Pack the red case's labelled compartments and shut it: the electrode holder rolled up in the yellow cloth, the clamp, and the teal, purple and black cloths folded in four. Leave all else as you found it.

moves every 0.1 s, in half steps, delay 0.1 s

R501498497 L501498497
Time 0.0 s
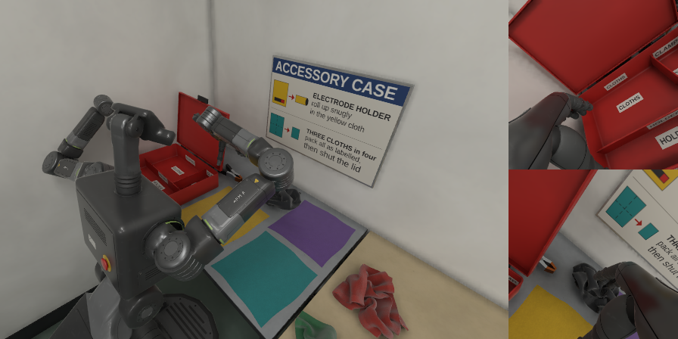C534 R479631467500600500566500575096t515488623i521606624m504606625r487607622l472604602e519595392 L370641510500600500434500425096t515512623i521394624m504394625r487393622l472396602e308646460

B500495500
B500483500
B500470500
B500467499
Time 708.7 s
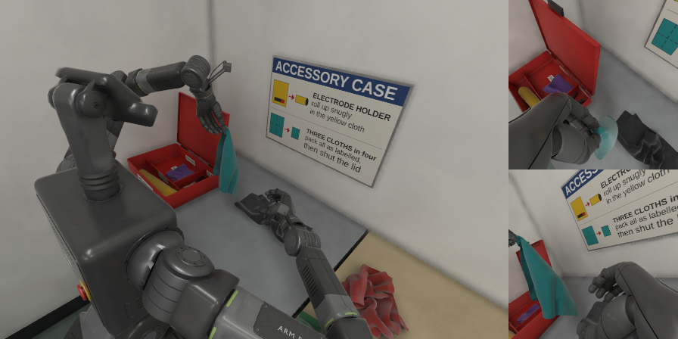C534 R513633403430541559553474581046t515516624i521578625m504577625r487578622l472580609e545616278 L475593453550585483537462415000t515454621i521444625m504447623r488450621l472448609e388565459

hold
hold
hold
hold
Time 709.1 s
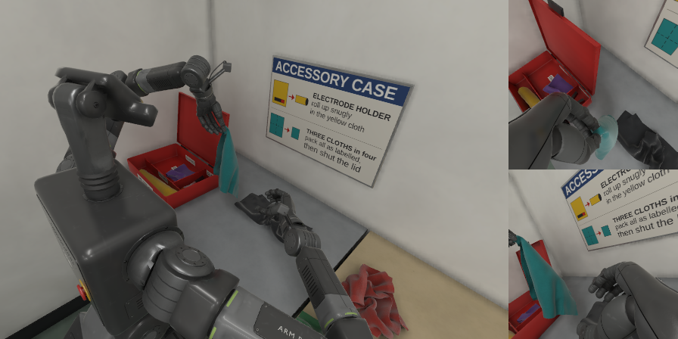C534 R513633403430541559553474581046t515516624i521578625m504577625r487578622l472580609e545616278 L475593453550585483537462415000t515454621i521444625m504447623r488450621l472448609e388566459

hold
hold
hold
hold
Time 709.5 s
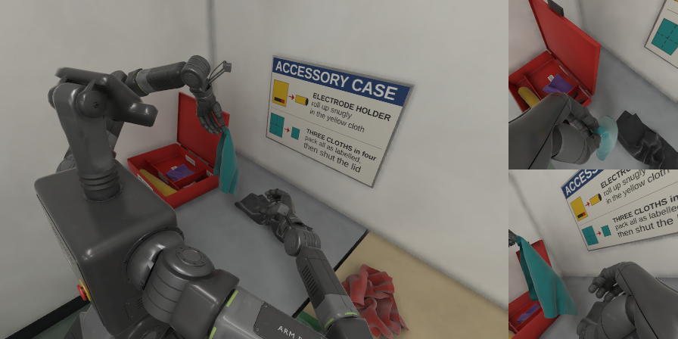C534 R513633403430541559553474581046t515516624i521578625m504577625r487578622l472580609e545616278 L475593453550585483537462415000t515454621i521444625m504447623r488450621l472448609e388566459

hold
hold
hold
hold
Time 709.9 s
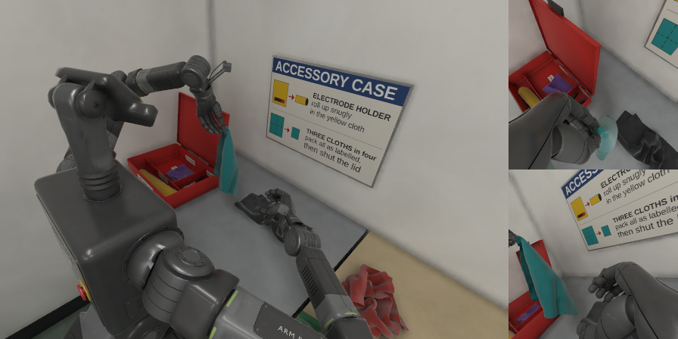C534 R513633403430541559553474581046t515516624i521578625m504577625r487578622l472580609e545616278 L475593453550585483537462415000t515454621i521444625m504447623r488450621l472448609e388565459

hold
hold
hold
hold
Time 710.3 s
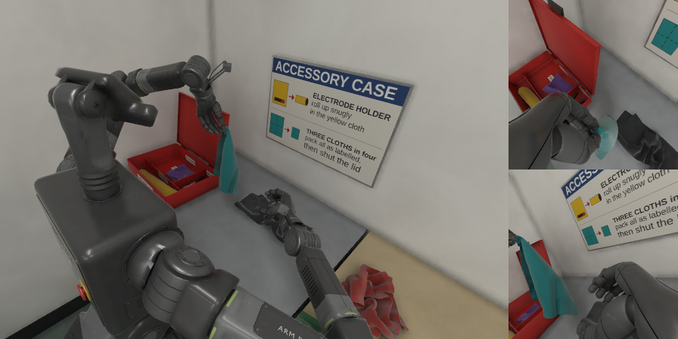C534 R513633403430541559553474581046t515516624i521578625m504577625r487578622l472580609e545616278 L475593453550585483537462415000t515454621i521444625m504447623r488450621l472448609e388566459

hold
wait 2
R498498501
R499498503 L501498502 B499500500
R503498505 L503498505 B497500500
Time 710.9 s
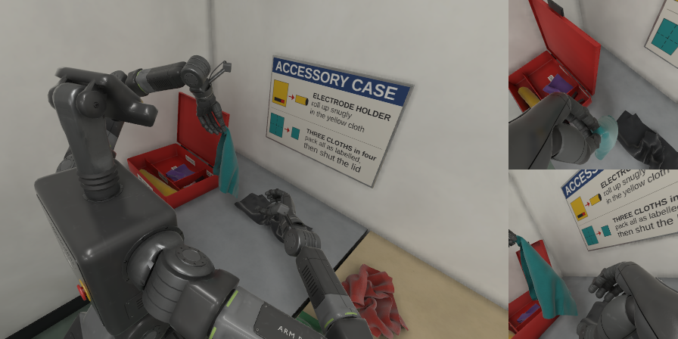C534 R513633403430541559553474581046t515516624i521578625m504577625r487578622l472580609e545616279 L475593453550585483537462415000t515454621i521444625m504447623r488450621l472448609e388565459

R504498507 L505498509 B495500500
R508498509 L505498509 B493500500
R509498511 L509498511 B491500500
R511498514 L511498514 B490500500
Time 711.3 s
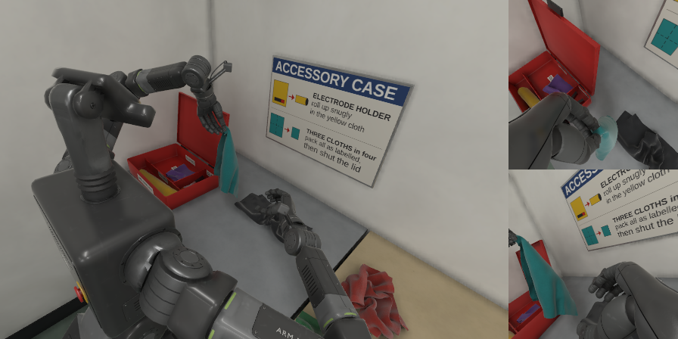C534 R513633403430541559553474581046t515516624i521578625m504577625r487578622l472580609e543618278 L475593453550585483537462415000t515454621i521444625m504447623r488450621l472448609e388566457

R513498518 L513498518e508496498 B489500500
R516498518 L514498520 B487500500
R518498522 L517498520 B486500500
R518498522 L518498522 B485500500
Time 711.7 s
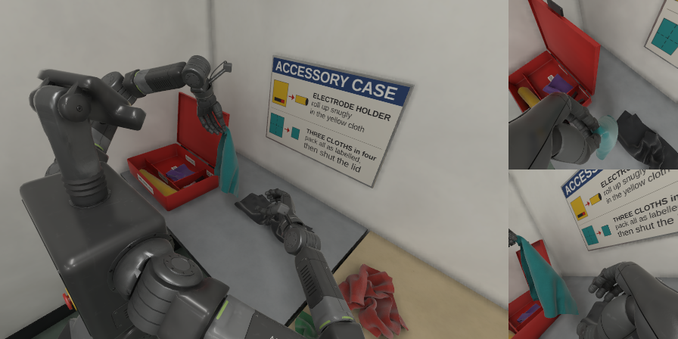C534 R513634403430541559553474581046t515516624i521578625m504577625r487578622l472580609e540621278 L475593453550585483537462415000t515454621i521444625m504447623r488450621l472448609e387565453

R518498522 L518498522 B485500500
R521498523 L519498524 B485500500
R522498524 L520498525 B484500500
R523498526 L520498525 B484500500
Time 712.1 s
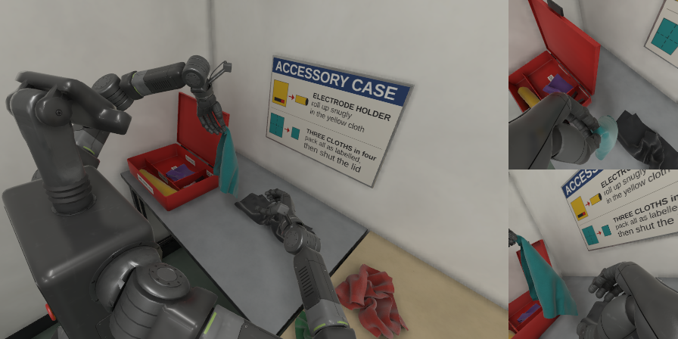C534 R513634403430541559553474581046t515516624i521578625m504577625r487578622l472580609e538624278 L475593453550585483537462415000t515454621i521444625m504447623r488450621l472448609e386566449

R519496524 L519498524 B484500500
R519496524 L519498524 B485500500
R519498524 L519498524 B485500500
R518498522 L517498520 B486500500
